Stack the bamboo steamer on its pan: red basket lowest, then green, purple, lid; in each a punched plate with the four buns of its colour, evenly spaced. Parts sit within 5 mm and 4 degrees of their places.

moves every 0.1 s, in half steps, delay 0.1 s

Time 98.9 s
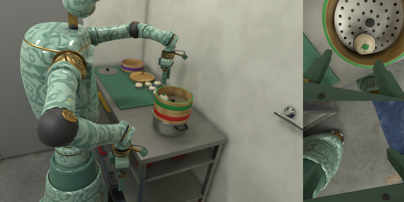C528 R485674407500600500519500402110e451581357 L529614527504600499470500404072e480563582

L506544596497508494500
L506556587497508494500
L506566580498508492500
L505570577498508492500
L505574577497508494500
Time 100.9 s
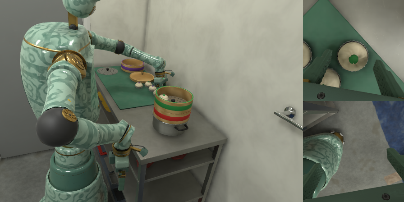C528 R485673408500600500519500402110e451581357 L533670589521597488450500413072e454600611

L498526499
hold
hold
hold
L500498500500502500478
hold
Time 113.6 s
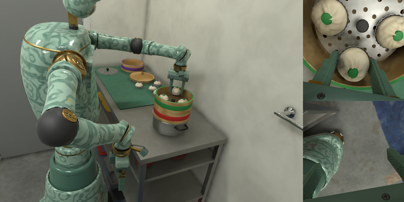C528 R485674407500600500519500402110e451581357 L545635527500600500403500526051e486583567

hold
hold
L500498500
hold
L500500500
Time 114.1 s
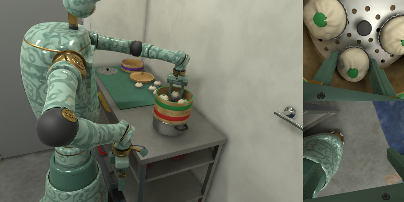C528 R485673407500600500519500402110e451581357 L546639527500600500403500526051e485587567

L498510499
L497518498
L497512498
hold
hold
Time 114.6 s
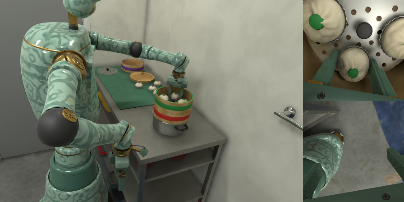C528 R485673407500600500519500402110e451581357 L545642526500600500403500526051e485588566

L499502502500500500522
hold
hold
hold
L498492499
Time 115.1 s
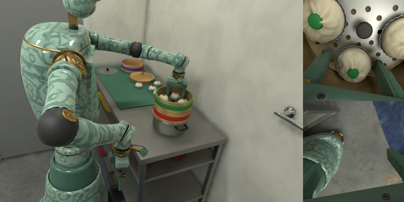C528 R485674407500600500519500402110e451581357 L545642527500600500403500526073e485588567

L498458499
L499424502
L497404510
L493402519
L488414540
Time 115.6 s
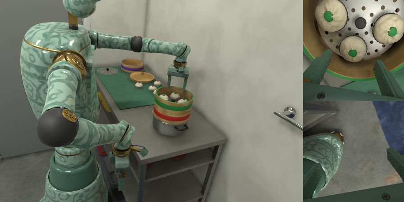C528 R485674407500600500519500402110e451581357 L545625528501600500403501526073e486580568

L483436564
L478470585
L475504597
L475530597
L477546591
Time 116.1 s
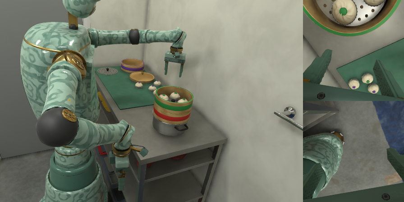C528 R485674408500600500519500402110e451581357 L540616548501600500403501526073e480574584

L480554586
L480560581
L480564577
L480568577
L481568575
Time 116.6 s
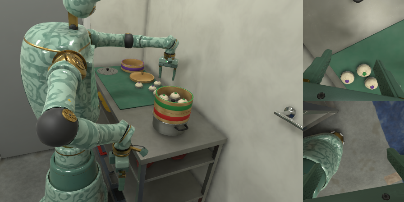C528 R485673407500600500519500402110e451581357 L534632571500600500404500526073e470585600

L481568575
L483568576
L481568575
L481568575
L482568573
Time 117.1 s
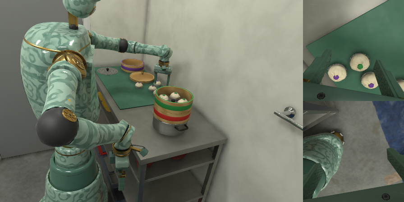C528 R485673407500600500519500402110e451581357 L528652592500600500404500526073e459596609

L483562569
L485554561
L492532537
hold
hold
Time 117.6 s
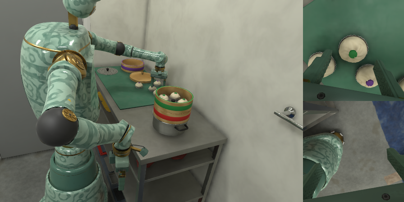C528 R485673408500600500519500402110e451581357 L524665607500600499404500526073e453602611

hold
L500526496
L500552493
L501556494
L501546498
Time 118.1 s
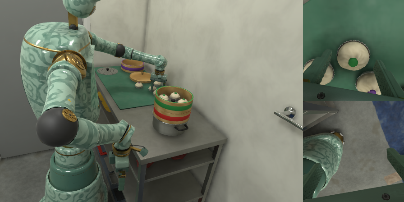C528 R485674408500600500519500402110e451581357 L524673606499600500403500526073e453605610

L498526499
L497508501501500498500
hold
hold
L500498500500500500477
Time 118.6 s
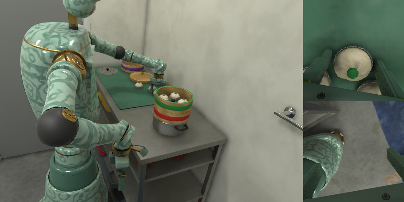C528 R485673407500600500519500402110e451581357 L524678606500600500403500526073e454607608

hold
hold
hold
hold
hold
L500478493
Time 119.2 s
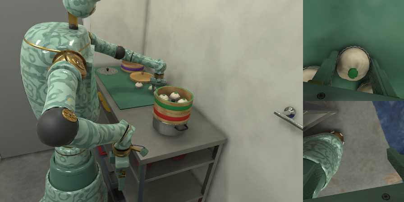C528 R485673407500600500519500402110e451581357 L524678606500600500403500526051e454607608

L501442479
L502418464
L505414445
L505416433
L505418429
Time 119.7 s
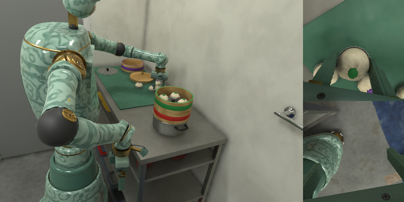C528 R485673408500600500519500402110e451581357 L525662598501600500403501526051e454602610

L506418427
L506418427
L507420425499500502500
L507422421
L508430416
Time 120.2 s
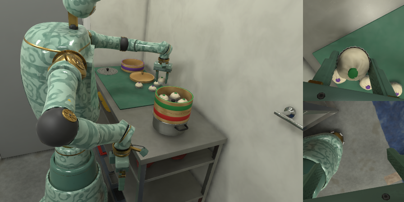C528 R485673407500600500519500402110e451581357 L528640578501600500403501526051e462592607

L509438410
L509452406
L510464401
L510476397
L512486393
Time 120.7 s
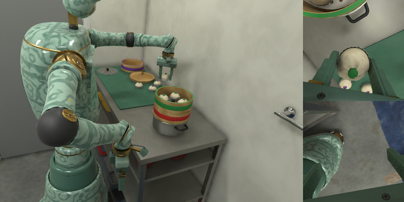C528 R485674407500600500519500402110e451581357 L531625553500600500403500526051e474581595

L512494393
L512498393
L510500392
L510502392
L512514398
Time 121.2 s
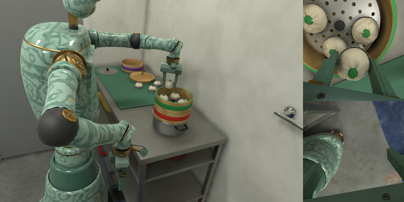C528 R485673407500600500519500402110e451581357 L535623523500600500403500526051e485578573

L512534405
L509556426498500499500
L505574456
L503564483
L502532497
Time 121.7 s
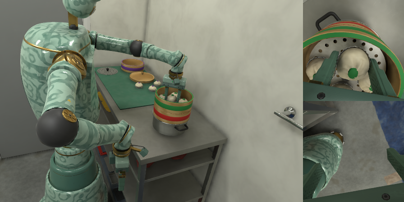C528 R485674407500600500519500402110e451581357 L538635500499600500403499526051e487584551

hold
L499500502
hold
L499506502
L500514500
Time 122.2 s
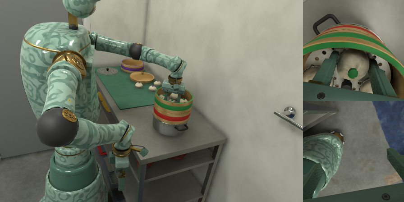C528 R485674407500600500519500402110e451581357 L538639500500600500403500526051e487586551

L500514500
hold
hold
L499500502500500500522
hold
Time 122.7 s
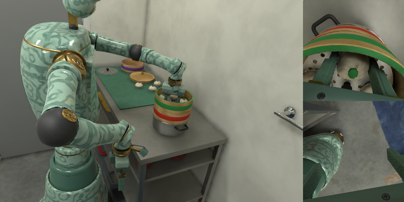C528 R485674407500600500519500402110e451581357 L538642500500600500403500526051e487588551

hold
L498500499
L498492499
L498458503
L497420512500498500500
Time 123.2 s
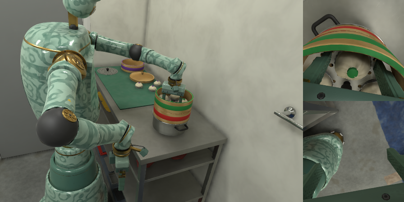C528 R485674407500600500519500402110e451581357 L538640500500600500403500526073e487587551

L494410534500492500500
L491418558500486500500
L489442582499482502500
L487470601499478502500
L485488607501474503500
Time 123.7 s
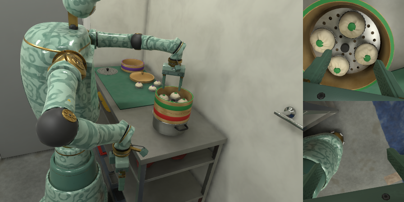C528 R485674407500600500519500402110e451581357 L536620515501600499401501515073e487576564

L486496610501474503500
L483502611502474501500
L481506612499474502500
L479508611499474502500
L475512609501474503500
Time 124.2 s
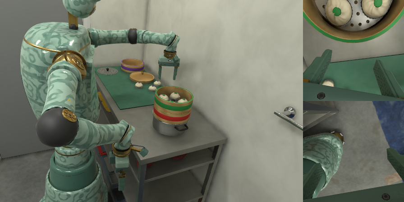C528 R485674407500600500519500402110e451581357 L531620545501600499401501490073e478574589

L470516606502474501500
L465520602500474500500
L462524600499476502500
L460528599501476503500
L457530596502476501500
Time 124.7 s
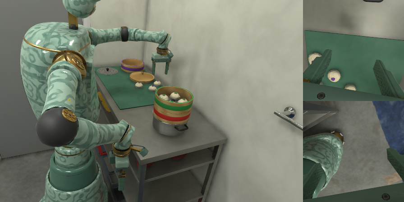C528 R485673408500600500519500402110e451581357 L522625574500600499406500466073e462577609

L456530595500474500500
L455530596500474500500
L455530596500476500500
L457530593500476500500
L456532595502476501500
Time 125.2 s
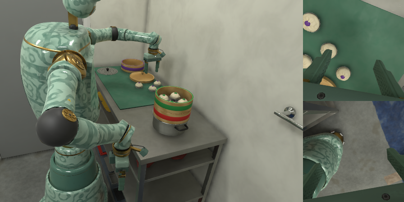C528 R485673408500600500519500402110e451581357 L509634600501600500417500444073e442581622

L456532595499476502500
L457530596500476500500
L457530596500476500500
L456530595500476500500
L456530595500476500500
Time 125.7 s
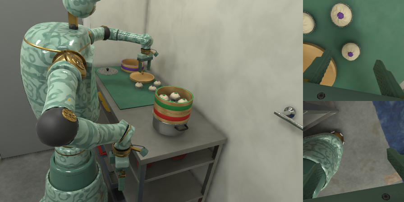C528 R485673408500600500519500402110e451581357 L497643627500600499432499426073e426583628

L455530596502476501500
L455532596502476501500
L456532595500476500500
L457530596501474498500
L458530594503476499500
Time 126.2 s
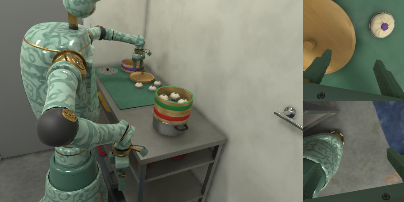C528 R485673408500600500519500402110e451581357 L484652653500600499451499413073e418583629

L459530589502478501500
L464526576500480500500
L480514546501488498500
L495504513503496499500
hold
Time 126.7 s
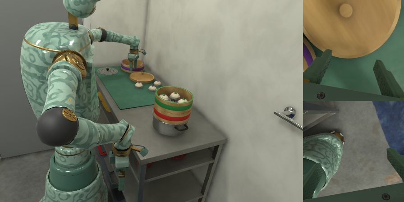C528 R485673408500600500519500402110e451581357 L475658672500600499467499406073e420586628

L501498498
hold
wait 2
L503500499
hold
hold
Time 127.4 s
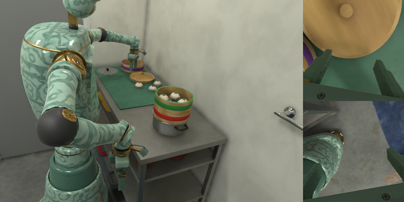C528 R485673407500600500519500402110e451581357 L475658672500600500467500406073e420586628

hold
hold
B499505500
B496514500
B494523500
B492531500
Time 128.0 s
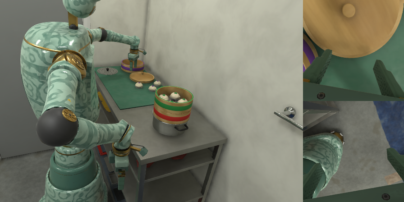C528 R484674410500600500519500402110e450581359 L474658674500600501467500406073e419586631

B491535500
B490537500
B490535500
B492531500
B494524500
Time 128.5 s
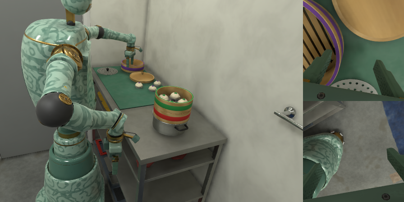C528 R475673428500600500519500402110e441581377 L465658692500600500467500406073e410586648

B496515500
hold
hold
hold
hold
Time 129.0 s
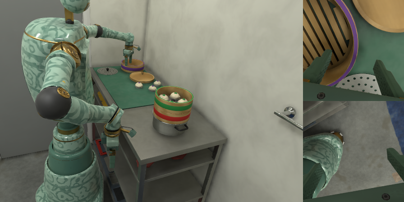C528 R472674434500600500519500402110e438581383 L462658699500600500467500406073e407586655

hold
hold
hold
L502526497500500500461
L505552496
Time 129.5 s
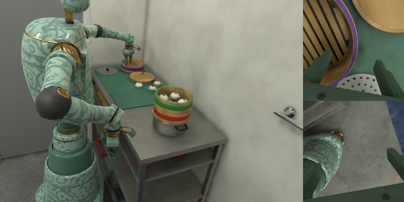C528 R472674434500600500519500402110e438581383 L462658699500600500467500406073e407586655

L502556497
L500546500
L500524500
L498506499
hold
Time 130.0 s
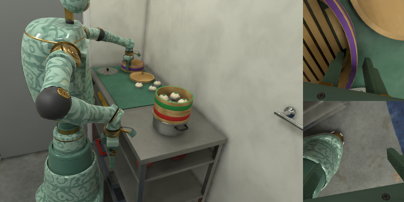C528 R472673434500600500519500402110e438581383 L463670698500600500467500406034e411592653

hold
hold
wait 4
L499498502500500500466
hold
hold
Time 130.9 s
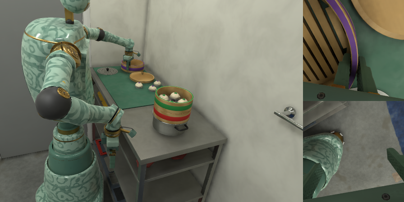C528 R472673434500600500519500402110e438581383 L463670698500600500467500406008e411592653

hold
L501482498
L501454498
L503426488500504500500
L509410466500508500500
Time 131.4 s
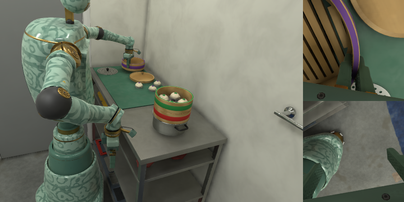C528 R472673434500600500519500402110e438581383 L463664698500600500467500406008e410590654

L515414444501510498500
L520430423500514500500
L525442410500518500500
L528452405500518500500
L525458403500518500500
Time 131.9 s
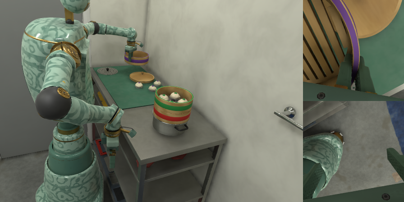C528 R472673434500600500519500402110e438581383 L469644679500600501455501411008e401582656

L526458401498520499500
L528458401498520499500
L528458401500520500500
L527458402500520500500
L527456402498520499500e540490496
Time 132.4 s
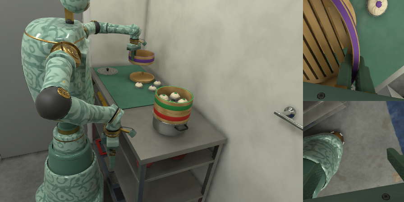C528 R472673434500600500519500402110e438581383 L476633653500600501440500420008e403581656

L526458401498518499500
L526458401500518500500
L527458402500520500500
L527458402500520500500
L526460401500518500500
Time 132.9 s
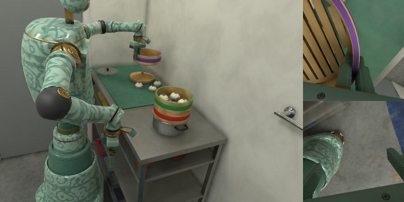C528 R472673434500600500519500402110e438581383 L484622626500600500427500432008e417578654

L526460401501518498500
L527462402501520498500
L527468402498520499500
L527474400498520499500
L527478400501520498500
